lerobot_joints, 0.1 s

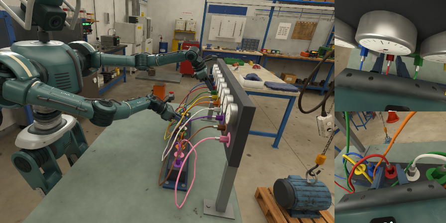R joints 69 -13 -92 58 12 -55 79, 609 190 91, 82 27 -50, 31 -95 0, 32. L joints 86 25 -62 48 49 -76 14, 738 304 257, 57 16 -80, 0 -98 -19, 32. Torso joints 477. Base. Camera 638 -730 562, -11 90 -42, 99 16 7
{"right_j1.pos": 69.4, "right_j2.pos": -12.5, "right_j3.pos": -92.3, "right_j4.pos": 57.9, "right_j5.pos": 12.4, "right_j6.pos": -54.5, "right_j7.pos": 78.7, "right_grip.pos": 29, "left_j1.pos": 86.3, "left_j2.pos": 25.1, "left_j3.pos": -61.6, "left_j4.pos": 47.6, "left_j5.pos": 48.7, "left_j6.pos": -76.2, "left_j7.pos": 14.3, "left_grip.pos": 29, "t1.pos": 477.1, "forward.pos": 0.0, "left.pos": 0.0, "turn_left.pos": 0.0}

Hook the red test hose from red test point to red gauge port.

{"right_j1.pos": 69.8, "right_j2.pos": -9.4, "right_j3.pos": -91.6, "right_j4.pos": 67.7, "right_j5.pos": 11.9, "right_j6.pos": -61.2, "right_j7.pos": 79.6, "right_grip.pos": 29, "left_j1.pos": 86.5, "left_j2.pos": 28.6, "left_j3.pos": -60.8, "left_j4.pos": 56.4, "left_j5.pos": 49.1, "left_j6.pos": -81.5, "left_j7.pos": 17.6, "left_grip.pos": 29, "t1.pos": 477.1, "forward.pos": 0.2, "left.pos": 0.0, "turn_left.pos": 0.0}
